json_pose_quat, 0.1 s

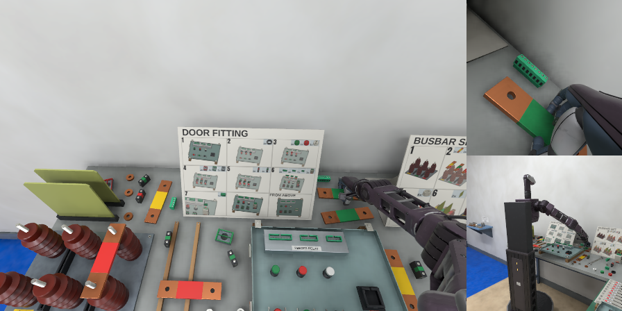R 495 -459 -2, 0 1 -100, 98 -22 0, 22, tips 13 15 91, 14 63 91, 5 37 58, -8 34 52, -17 33 47. Base. Head -9 49. Camera 128 -15 704, 65 -10 -75, -15 -99 0
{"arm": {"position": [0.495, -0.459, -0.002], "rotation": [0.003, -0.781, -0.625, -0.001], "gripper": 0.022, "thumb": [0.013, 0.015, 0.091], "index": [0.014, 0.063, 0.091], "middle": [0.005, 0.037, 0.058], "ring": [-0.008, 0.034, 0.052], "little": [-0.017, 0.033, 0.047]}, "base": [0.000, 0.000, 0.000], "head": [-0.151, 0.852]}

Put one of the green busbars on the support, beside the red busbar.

{"arm": {"position": [0.495, -0.460, 0.007], "rotation": [0.002, -0.781, -0.624, -0.002], "gripper": 0.007, "thumb": [0.014, 0.031, 0.086], "index": [0.016, 0.048, 0.086], "middle": [0.005, 0.037, 0.055], "ring": [-0.008, 0.034, 0.050], "little": [-0.017, 0.033, 0.045]}}
